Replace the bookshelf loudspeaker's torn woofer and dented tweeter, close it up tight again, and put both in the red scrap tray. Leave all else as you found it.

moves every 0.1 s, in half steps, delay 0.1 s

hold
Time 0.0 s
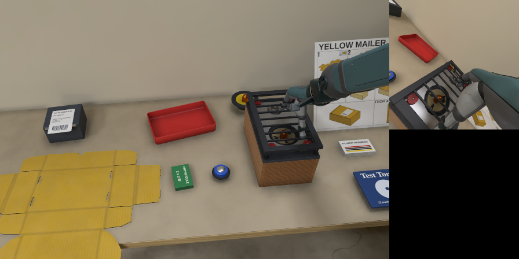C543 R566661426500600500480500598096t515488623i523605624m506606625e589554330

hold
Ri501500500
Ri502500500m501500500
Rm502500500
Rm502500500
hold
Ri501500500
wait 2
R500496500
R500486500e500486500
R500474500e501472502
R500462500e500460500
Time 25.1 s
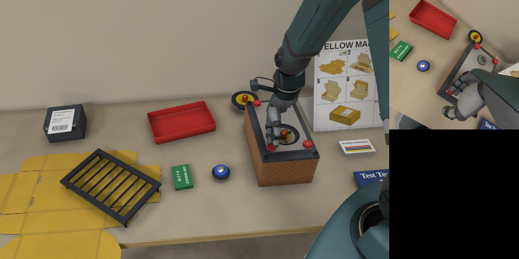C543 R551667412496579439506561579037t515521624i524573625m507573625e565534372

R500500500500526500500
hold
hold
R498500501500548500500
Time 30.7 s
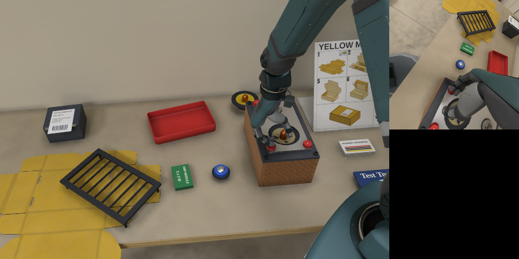C543 R555667415559580489421560514036t515521624i524572626m507572625e560535372

R499500498500548500500
R499500498500594500500
R499500498500616500500
R499500498500620500500
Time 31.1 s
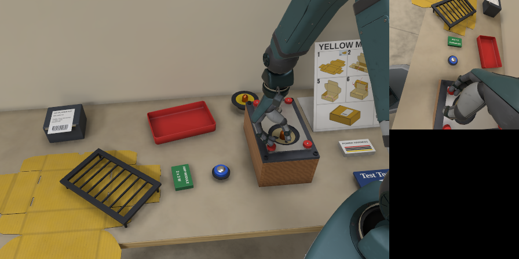C543 R554667413548580464436560548036t515521624i524572626m507572625e561535372

R497500497500620500500
R497500497500620500500
R496500499500622500500
R496500501502622500500
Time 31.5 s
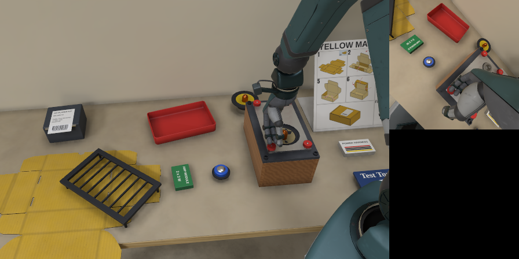C543 R551667412502579439497561579036t515521624i524572626m507572625e564534372

R495500503502620500500
R496500501500620500500
R495500503500620500500
R497500503500620500500
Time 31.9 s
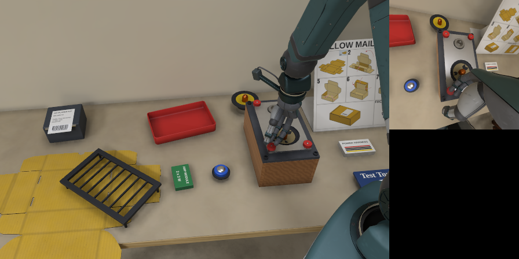C543 R549667413459580456554560559036t515521624i524572626m507572625e566532370

R499500504500620500500
R499500504500622500500
R499500504500622500500
R501502504500620500500
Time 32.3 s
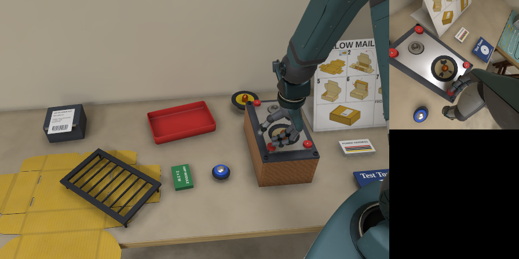C543 R548667416440580504580560495036t515521624i524572626m507572625e565531368

R503504505500620500500
R503506505500612500500
R499514506500572500500
R496520507500518500500
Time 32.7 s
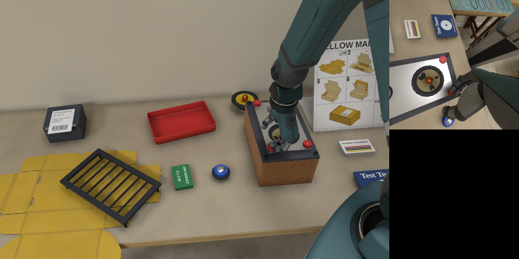C543 R549667418464580549547560436036t515521624i524572626m507572625e562531368

R495516503500454500500
R494508500500406500500
R493506496500384500500i500504500m500503501
R493506494500378500500i500505501m500504502
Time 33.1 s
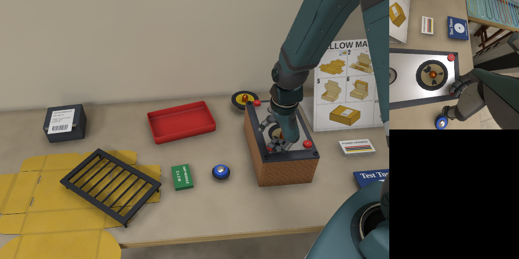C543 R548670418450580534566560455033t515521624i524569625m506569624e562532370

R496506493500376500500m500505502
R499506489500376500500i500506501m500506502
R500506490500376500500
R503506488500378500500i500507501m501507502
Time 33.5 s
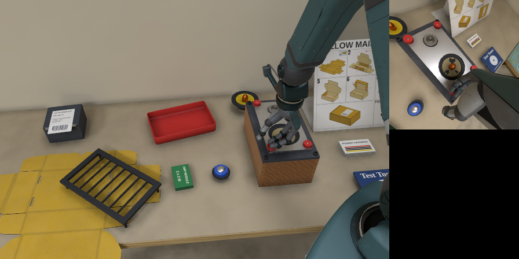C543 R547669415441580489579560515033t515521624i524569625m506569625e564533371

R505506489500378500500
R509506490500378500500i500507502m501508502
R510508492500378500500i500507502
R510508494500378500500i500508501m501508502
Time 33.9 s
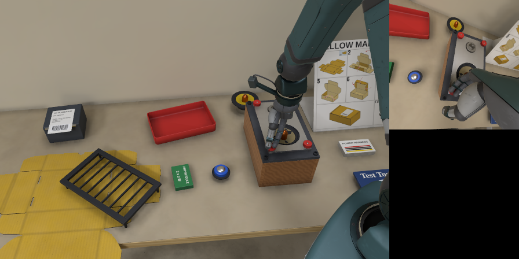C543 R549669412471580447538560570034t515521624i524570625m506570625e565534372

R511508497498376500500i500509501m501509502
R513508497498376500500
R512508501498378500500i500509501m500509502
R512508503498378500500i500509501m500509502
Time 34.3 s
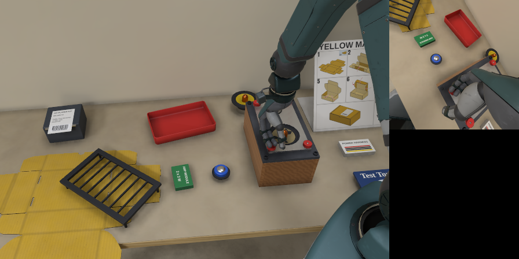C543 R553669411529580448461559570035t515521624i524571625m507571625e563536373

R509510506498376500500i500509501
R508510508498376500500i500509501
R506510508498376500500
R504510509498378500500m500509502
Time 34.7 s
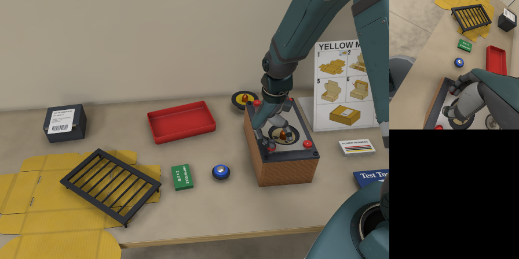C543 R555669414559580491421560514036t515521624i524572625m506572625e561536373

R501510511498378500500i500510501
R500510510498378500500m501509502
R498510510498376500500
R496510507498378500500i501510501
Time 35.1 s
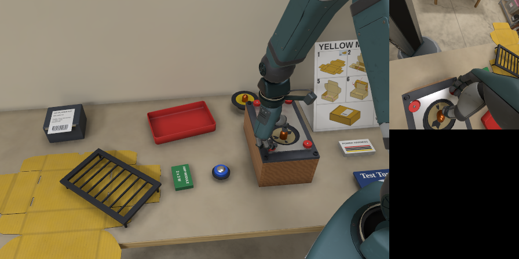C543 R554669418545580540440560448036t515521624i523572625m506572625e559535371

R495510505498376500500
R493508502498384500500m501509503
R497496497500426500500i501510502
R500486492
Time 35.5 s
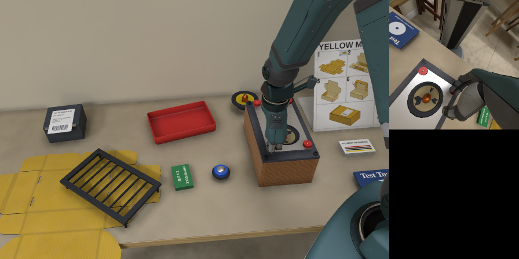C543 R551669420505580560493560420036t515521624i523572625m506572625e560533370

R500488490m501507501
R501494496i501502500m500499499
Ri500494499m500494498
Ri499492498m499493498
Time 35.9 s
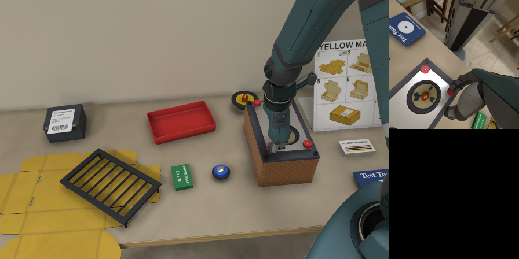C543 R551667419498580560503560420044t515521624i525581627m507579627e560531367

R500500500500508500500i499493499
R500500498500548500500m500497499
R502500499500594500500
R504500499500616500500m500499500
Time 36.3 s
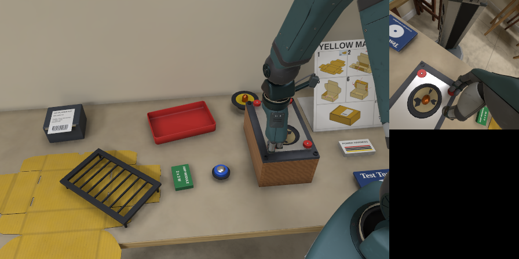C543 R552667419506580560491560421037t515521624i524573626m506573625e560531367

R504502499500620500500
R503502497500620500500
R503500497500620500500
R501500494500620500500
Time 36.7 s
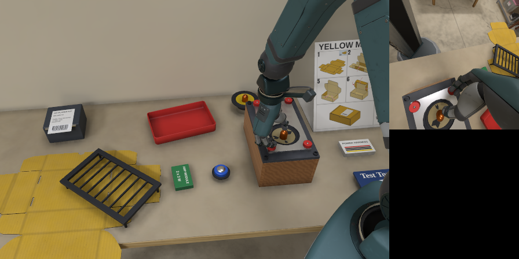C543 R554667417550580534434560456036t515521624i524573626m506572625e559533370

R501500496500620500500
R499500496500620500500
R499500496500622500500
R499500496500620500500
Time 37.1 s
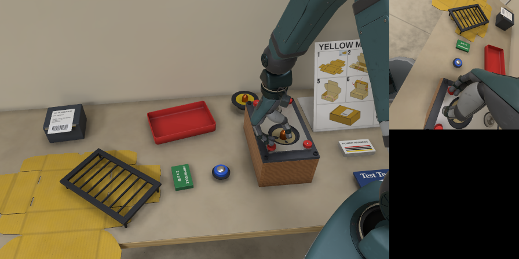C543 R554667414555580476427560532036t515521624i524573626m506572625e561535372

R497500497500620500500
R497500497500620500500
R497500497500620500500
R496500499500620500500
